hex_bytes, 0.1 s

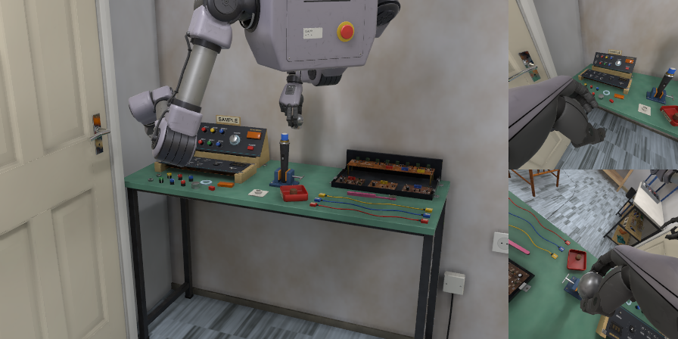R 155 491 2077, 10 97 23, -37 26 -89, 43, tips 15 17 124, 23 75 125, 5 74 125, -12 43 55, -28 40 51. L -251 486 1749, 51 83 22, 36 2 -93, 40, tips 15 -19 124, 23 -74 125, 5 -75 125, -11 -40 66, -27 -37 59. Base. Camera 744, 0 31 95, 100 1 0

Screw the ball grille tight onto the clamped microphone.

800800800800800800B508008008008008008008008008008008008008008008008008008008008008009408008008008008008008008008008008008008008008007C180C851
